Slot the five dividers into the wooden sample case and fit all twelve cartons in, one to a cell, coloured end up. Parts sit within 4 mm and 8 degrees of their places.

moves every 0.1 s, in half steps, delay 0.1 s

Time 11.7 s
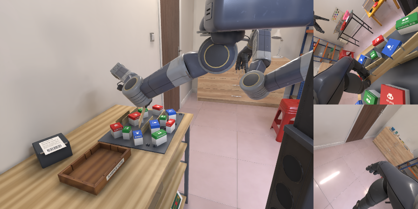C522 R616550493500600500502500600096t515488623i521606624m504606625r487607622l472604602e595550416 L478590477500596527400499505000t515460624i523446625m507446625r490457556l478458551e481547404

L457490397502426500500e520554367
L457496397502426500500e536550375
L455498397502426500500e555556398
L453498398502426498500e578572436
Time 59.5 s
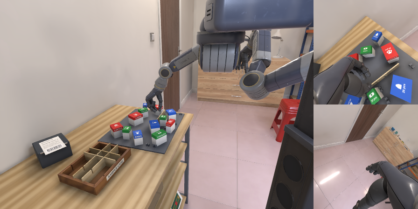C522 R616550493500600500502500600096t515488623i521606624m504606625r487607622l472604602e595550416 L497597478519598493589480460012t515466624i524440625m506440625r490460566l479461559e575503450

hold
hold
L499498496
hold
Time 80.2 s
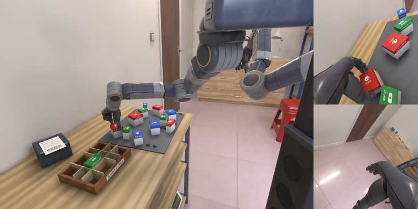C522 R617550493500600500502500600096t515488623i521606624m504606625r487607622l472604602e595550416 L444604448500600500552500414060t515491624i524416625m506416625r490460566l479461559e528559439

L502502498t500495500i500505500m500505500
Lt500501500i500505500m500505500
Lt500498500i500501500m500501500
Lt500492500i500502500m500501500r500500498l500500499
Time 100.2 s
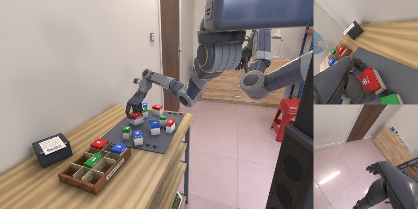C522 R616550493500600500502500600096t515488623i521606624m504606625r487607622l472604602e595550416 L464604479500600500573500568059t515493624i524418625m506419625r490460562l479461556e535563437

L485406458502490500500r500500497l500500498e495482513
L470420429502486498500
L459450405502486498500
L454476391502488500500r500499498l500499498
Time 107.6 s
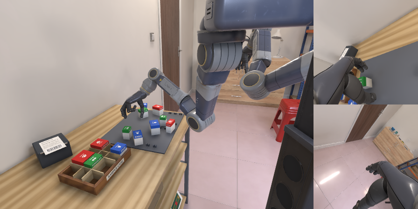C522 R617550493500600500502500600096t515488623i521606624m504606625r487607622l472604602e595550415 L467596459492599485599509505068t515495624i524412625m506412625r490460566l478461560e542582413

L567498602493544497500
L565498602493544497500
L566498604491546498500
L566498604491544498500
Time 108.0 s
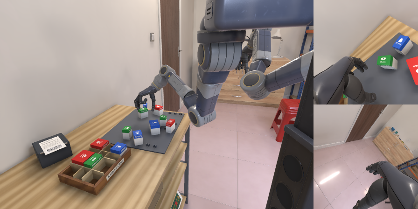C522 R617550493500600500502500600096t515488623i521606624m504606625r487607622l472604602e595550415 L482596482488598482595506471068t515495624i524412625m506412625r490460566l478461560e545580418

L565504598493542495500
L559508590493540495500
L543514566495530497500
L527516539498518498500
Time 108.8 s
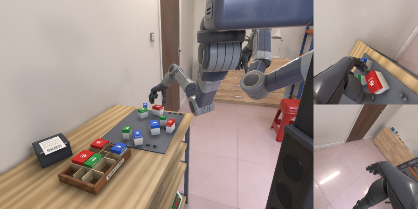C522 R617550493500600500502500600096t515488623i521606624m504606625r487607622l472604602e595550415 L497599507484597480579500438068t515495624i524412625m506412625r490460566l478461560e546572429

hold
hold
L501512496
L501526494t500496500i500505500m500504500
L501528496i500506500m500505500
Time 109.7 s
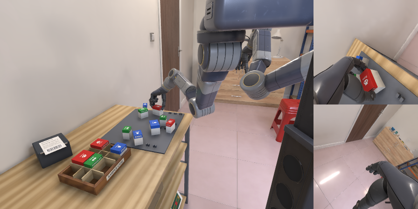C522 R617550493500600500502500600096t515488623i521606624m504606625r487607622l472604602e595550415 L497606507484597480579500438057t515490625i524419625m506418625r490460566l478461560e546574427

Lt499500500i499500500m500501500
Lt500495500i499501500m500501500r500500499l500500499
Lt501490499i499503500m500503499r500500497l501500497
Li500504500
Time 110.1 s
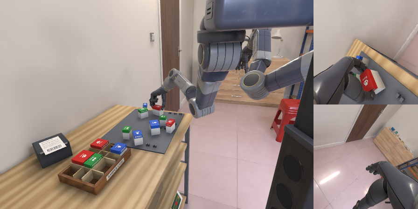C522 R617550493500600500502500600096t515488623i521606624m504606625r487607622l472604602e595550415 L497606507484597480579500438055t515490625i523420625m506420625r490460565l478461559e546574427

Li500505500m500505499r500500497l501499497
Li500506499r500500497l501499497
L502494498r500500497
L502472498t500491500r500500497l500500498
L499446494r500500497l500500498
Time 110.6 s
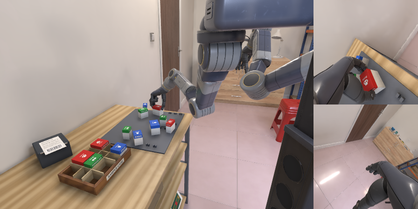C522 R617550493500600500502500600096t515488623i521606624m504606625r487607622l472604602e595550415 L497606507484597480579500438053t515489624i524421625m506421625r490460561l479460555e546574427

L488422474500498500500e505490513
L472414447500496500500i500504500r500499498l500499498
L453440418500494500500
L438474395498492500500
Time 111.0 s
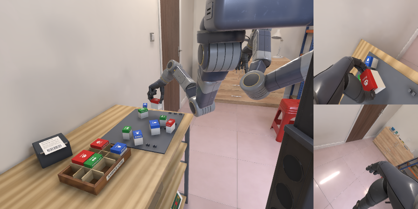C522 R617550493500600500502500600096t515488623i521606624m504606625r487607622l472604602e595550415 L494591501484597480579500439053t515489625i524421625m506421625r491460558l479460553e547573428

L434492387498494500500r499499499l500499499
L434498387500494500500
L436500387500494500500
L437498389498494500500r500499499
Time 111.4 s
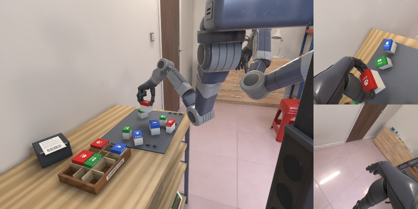C522 R616550493500600500502500600096t515488623i521606624m504606625r487607622l472604602e595550415 L479588478485597479582500443053t515489625i524421625m506421625r490459557l478459551e543580418

L437498389498492500500
L435498389500492500500
L435498389500494500500
L437498389498494500500
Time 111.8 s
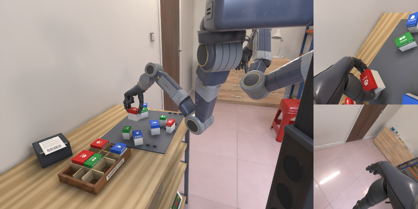C522 R617550493500600500502500600096t515488623i521606624m504606625r487607622l472604602e595550416 L465588453487597478585500448053t515489625i524421625m506421625r490458556l478459551e540584410

L436498387498494500500
L434498387500494502500
L435498389500492502500
L437498389500492500500
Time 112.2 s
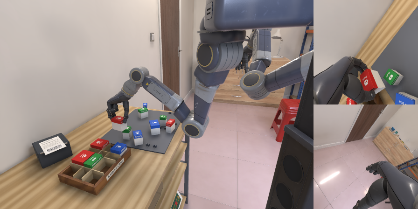C522 R617550493500600500502500600096t515488623i521606624m504606625r487607622l472604602e595550416 L450588429488597477587500451053t515489625i524421625m506421625r490458556l478459551e535584406

L437496389500494500500
L436498387500494502500
L437498389500494502500
L437498389498494500500
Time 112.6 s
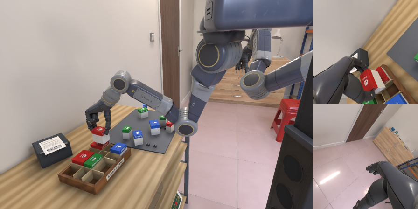C522 R617550493500600500502500600096t515488623i521606624m504606625r487607622l472604602e595550416 L436588405489597477590500456053t515489625i524421625m506421625r490458556l478459551e525582407

L437500391498494500500
L441504400500494502500
L457510425500496502500
L475514452
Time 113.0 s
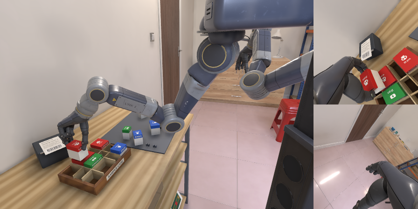C522 R616550493500600500502500600096t515488623i521606624m504606625r487607622l472604602e595550416 L421588381490597476592500460053t515489625i524421625m506421625r490458556l478459551e510576405

L491508477
hold
L502498500
hold
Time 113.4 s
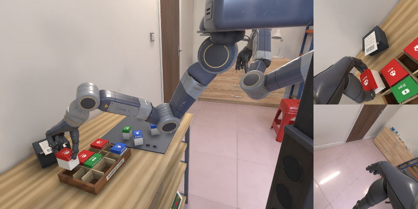C522 R617550493500600500502500600096t515488623i521606624m504606625r487607622l472604602e596550416 L418591375490597476592500461053t515489625i524421625m506421625r490458556l478459551e507575403

L502500498500498500500
L502504500
L502506500
L502508500
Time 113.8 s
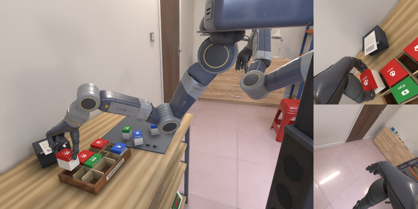C522 R616550493500600500502500600096t515488623i521606624m504606625r487607622l472604602e595550416 L418591375490597476592500461053t515489625i524421625m506421625r490458556l478459551e507575403

L502510500
L502510500
L502510498
L503508497
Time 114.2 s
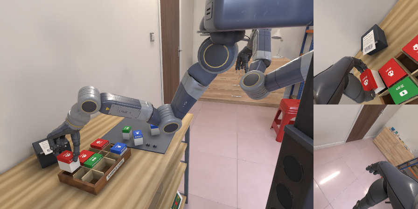C522 R617550493500600500502500600096t515488623i521606624m504606625r487607622l472604602e595550416 L418594375490597476592500461053t515489625i524421625m506421625r490458556l478459551e508576403

L504506499
L506504501
L509504502
L506506501
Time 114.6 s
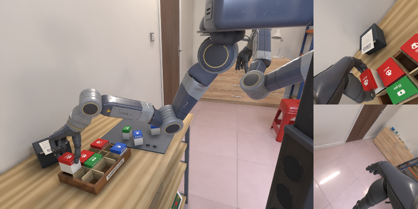C522 R617550493500600500502500600096t515488623i521606624m504606625r487607622l472604602e595550416 L418596375490597476592500461053t515489625i524421625m506421625r490458556l478459551e510577402

L504508499
L502508498
L500508498
L500510498
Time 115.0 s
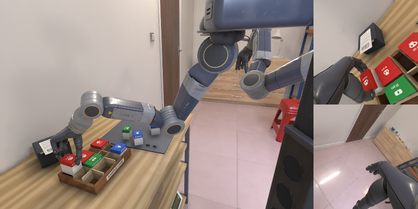C522 R617550493500600500502500600096t515488623i521606624m504606625r487607622l472604602e595550416 L419598376490597476592500461053t515489625i524421625m506421625r490458556l478459551e511578402

L500510498
L502508498
L502508498
L502510498
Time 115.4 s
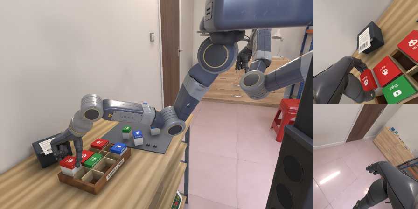C522 R617550493500600500502500600096t515488623i521606624m504606625r487607622l472604602e595550416 L418600376490597476592500461053t515489625i524421625m506421625r490458556l478459551e512578402

L502510498
L502510498
L502508500
L502508500
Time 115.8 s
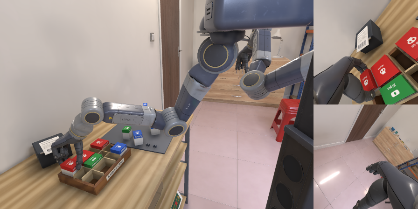C522 R617550493500600500502500600096t515488623i521606624m504606625r487607622l472604602e595550416 L418603375490597476592500461053t515489625i524421625m506421625r490458556l478459551e513579401

L502506498
L503504497
hold
hold
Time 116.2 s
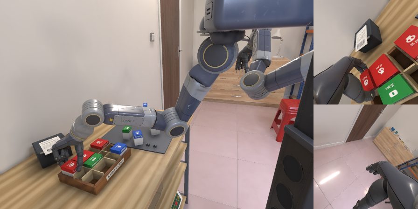C522 R617550493500600500502500600096t515488623i521606624m504606625r487607622l472604602e595550416 L418604375490597476592500461053t515489625i524421625m506421625r490458556l478459551e513579401

L502496498t500493500i500504500m500503500r500499500
Lt500497500i500501500m500501500
Lt500501500i500499500m500499500r500501500
Lt500502500i500498500m500498500r500501500
L502496500t500503500i500497500m500497500
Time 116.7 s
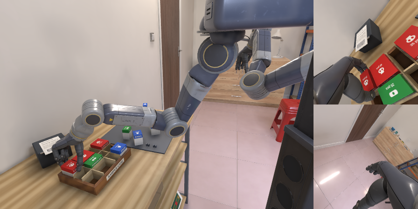C522 R617550493500600500502500600096t515488623i521606624m504606625r487607622l472604602e595550416 L418604375490597476592500461055t515490625i524420625m507420625r490457556l478459551e513579401

L502492500t500501500i500499500m500499500
L505474503502502498500t500504500i500495500m500495500e486490511
L515456513502508498500t500506500i500491500m500491500r500502503l501502503
L544458544501518496500r500501506l500502505
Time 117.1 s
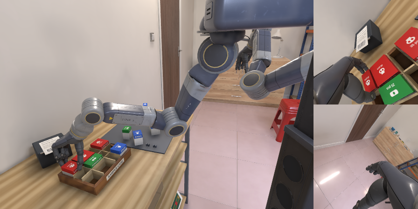C522 R617550493500600500502500600096t515488623i521606624m504606625r487607622l472604602e595550416 L419602376491597476592499461060t515492625i524417625m507417625r490458556l478459551e512578402

L575472574502528491500r500501505l500502504
L591486589504534491500r500500503
L593494590504536491500r500500502l501500502
L593500590504536491500r500500502
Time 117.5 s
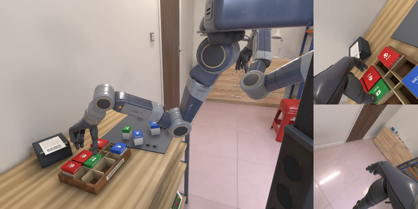C522 R617550493500600500502500600096t515488623i521606624m504606625r487607622l472604602e595550416 L432595390491597480583496444073t515498625i524409625m507409625r490460562l478461556e520582403

L594500592506536490500r500500502
L594500592506536490500r500500502l500500502
L594500592508534490500r500500502
L594500592508534490500l500500502
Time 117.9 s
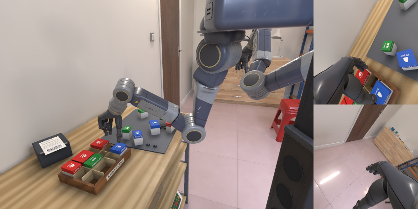C522 R617550493500600500502500600096t515488623i521606624m504606625r487607622l472604602e595550416 L453595411492598485564494424074t515498625i524409625m507409625r490460564l479461558e533586399

L592500592508536490500
L592500592508536490500r500500501
L591500591510534490500
L591504589510532492500
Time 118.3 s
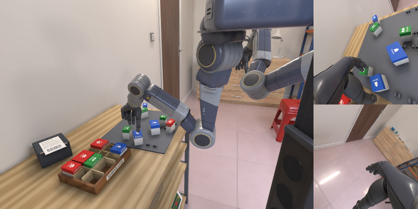C522 R617550493500600500502500600096t515488623i521606624m504606625r487607622l472604602e595550416 L473595432495600492541495409074t515498625i524409625m507409625r490460566l479461560e541588394

L583508582509530494500
L562514560507524494500
L539518537505514495500
L518512515503506497500
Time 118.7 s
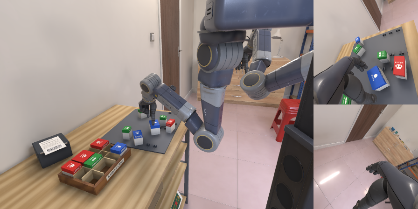C522 R617550493500600500502500600096t515488623i521606624m504606625r487607622l472604602e595550416 L490597449499600498520499402074t515498625i524409625m507409625r490460566l479461560e545589389

L507502503
hold
hold
L499512496
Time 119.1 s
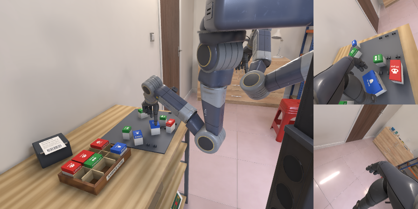C522 R616550493500600500502500600096t515488623i521606624m504606625r487607622l472604602e595550416 L493599451500600500517500402074t515498625i524409625m507409625r490460566l479461560e546589388

L499524496500498500500t500497500i500504500m500504500
L501526496i500505500m500505500
L502522498t500497500i500505500m500505500
L502512498t500497500i500505500m500505500
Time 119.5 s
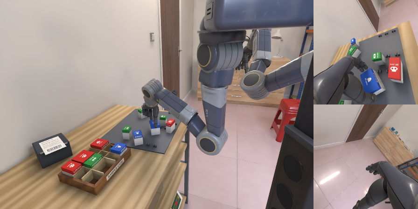C522 R617550493500600500502500600096t515488623i521606624m504606625r487607622l472604602e595550416 L492603451500600500518499402069t515496625i524412625m507412625r490460566l479461560e547589385

Lt500497500i500505500m500505500
Lt500497500i500505500m500505500
Lt500501500i500505500m500505500
Lt500498500i499501500m500501500
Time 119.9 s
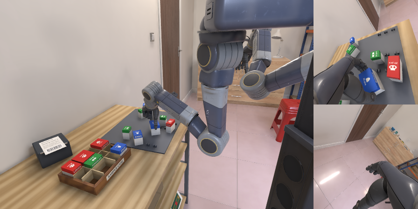C522 R617550493500600500502500600096t515488623i521606624m504606625r487607622l472604602e595550416 L492605451500600500518500402061t515494625i524418625m507417626r490460566l479461560e547589384

Lt500492500i499502500m500502499r500500498l500500498
Lt500489500r500500497l501500497
Li500504500m500504499
Lr500500497l501499497
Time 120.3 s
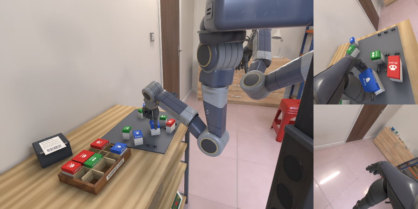C522 R617550493500600500502500600096t515488623i521606624m504606625r487607622l472604602e595550416 L492605451500600500518500402060t515493625i524418626m507418625r490460564l479461558e547589384

L502496500i500505500r500500497
L502478500502496500500l500500498
L501456496502486500500r500500497l500500498
L492436483500464500500
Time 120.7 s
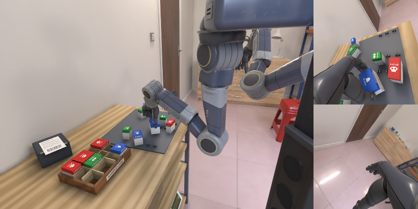C522 R617550493500600500502500600096t515488623i521606624m504606625r487607622l472604602e595550416 L492602451501600500521500402059t515492625i524419626m507418625r491460561l479460555e547589384

L485428470500442500500r500500497l500499498
L473438451502432500500
L461456435502428500500
L455476424500428498500r499499499l500499498
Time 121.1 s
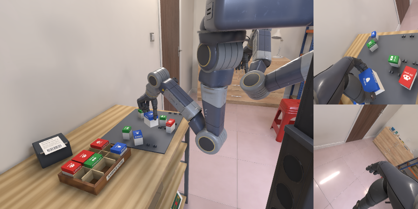C522 R617550493500600500502500600096t515488623i521606624m504606625r487607622l472604602e595550416 L487589443501600501561501420059t515492625i524419626m507418625r491460558l479459553e546589387

L454488422500428498500
L454496420502428498500
L454498420502430498500r500499499
L454498420500430498500
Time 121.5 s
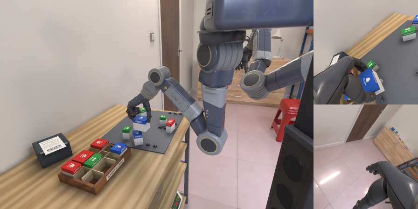C522 R617550493500600500502500600096t515488623i521606624m504606625r487607622l472604602e595550416 L477587426502600503593500464059t515492625i524419626m507418625r490459557l478459551e547589385

L454498420500428498500
L454500420500428498500t501492500r500498499
L454500422499430496500
L454498422499430496500
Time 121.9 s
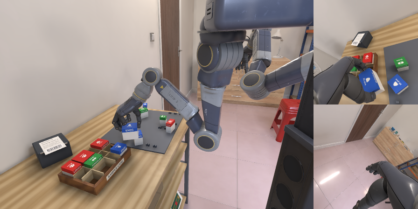C522 R617550493500600500502500600096t515488623i521606624m504606625r487607622l472604602e595550416 L466587409502600504598498518059t515493625i524419626m507418625r490458556l478458551e544589391

L452498420499428496500
L452500420499428496500
L454500422499430496500
L457504424499432496500
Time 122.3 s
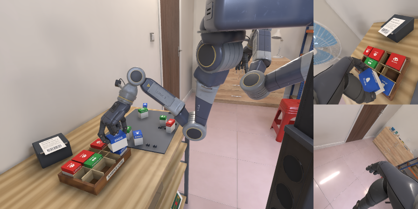C522 R617550493500600500502500600096t515488623i521606624m504606625r487607622l472604602e595550416 L455587392503600506574494567059t515493625i524419626m507418625r490457556l478458551e535585403

L458506429497438497500
L468510448498454498500
L481512467500472500500
L492508483500488500500
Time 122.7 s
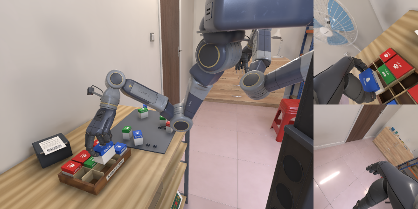C522 R616550493500600500502500600096t515488623i521606624m504606625r487607622l472604602e595550416 L447589379503600506541493591059t515493625i524419626m507418625r490457556l478458551e522579411

hold
hold
hold
hold
L502502498500500502500
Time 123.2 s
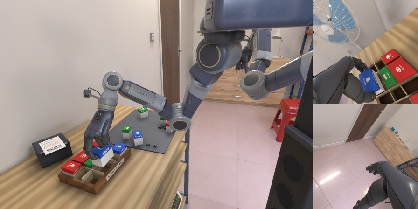C522 R617550493500600500502500600096t515488623i521606624m504606625r487607622l472604602e595550416 L447590378502600506539494592059t515493625i524419626m507418625r490457556l478458551e521579411

L502508498
L504510499500500502500
L504510499500500502500
L502508498500500502500
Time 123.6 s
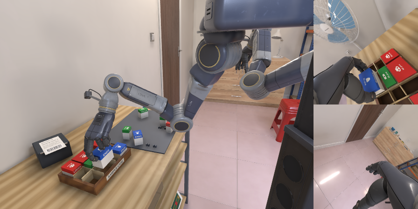C522 R617550493500600500502500600096t515488623i521606624m504606625r487607622l472604602e595550416 L447592378501600506539494592059t515493625i524419626m507418625r490457556l478458551e522580411

L500508498500500502500
L500510500
L500508498
L497504495
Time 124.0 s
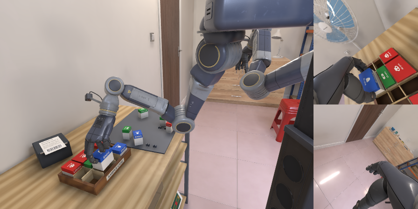C522 R617550493500600500502500600096t515488623i521606624m504606625r487607622l472604602e595550416 L446594378500600506539494592059t515493625i524419626m507418625r490457556l478458551e524580410

L497504495
L500506498497500503500
L502508502495500503500
L505508503495500503500
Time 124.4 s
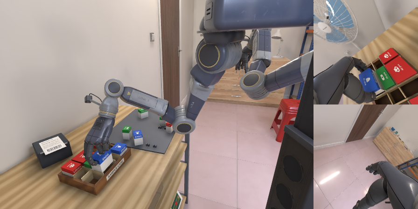C522 R616550493500600500502500600096t515488623i521606624m504606625r487607622l472604602e595550416 L445596377499600504539496592059t515493625i524419626m507418625r490457556l478458551e524581409

L505508503
L504508501496500501500
L504508499496500501500
L504510499
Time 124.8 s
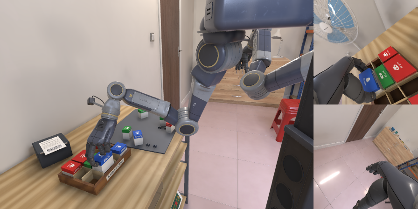C522 R617550493500600500502500600096t515488623i521606624m504606625r487607622l472604602e595550416 L446598378498600501539500592059t515493625i524419626m507418625r490457556l478458551e527582408

L502510500
L502510500
L502510498
L502510498
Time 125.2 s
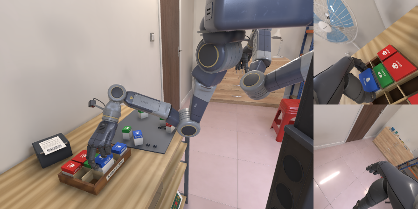C522 R617550493500600500502500600096t515488623i521606624m504606625r487607622l472604602e595550416 L446601378498600501539500592059t515493625i524419626m507418625r490457556l478458551e529583407

L502510498
L502508500
L504508499
L503506497
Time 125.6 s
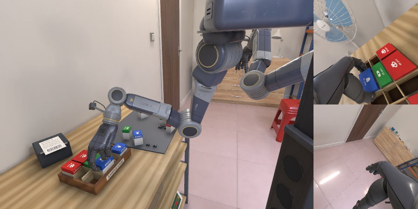C522 R617550493500600500502500600096t515488623i521606624m504606625r487607622l472604602e595550416 L446603378498600501539500592059t515493625i524419626m507418625r490457556l478458551e530584406

L502502498
hold
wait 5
Lt500492500m499504500
Lt500496500i500502500m500502500
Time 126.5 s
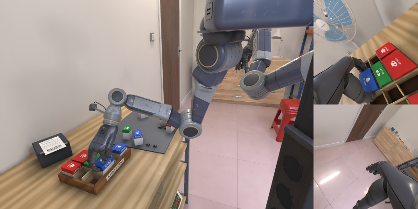C522 R617550493500600500502500600096t515488623i521606624m504606625r487607622l472604602e595550416 L446604378498600501539500592059t515493625i524419626m507418625r490457556l478458551e530584405

Lt500501500i500499500m500499500
L502498498t500502500i500498500m500498500
Lt500503500i500497500m500497500
L502496498t500504500i500496500m500496500
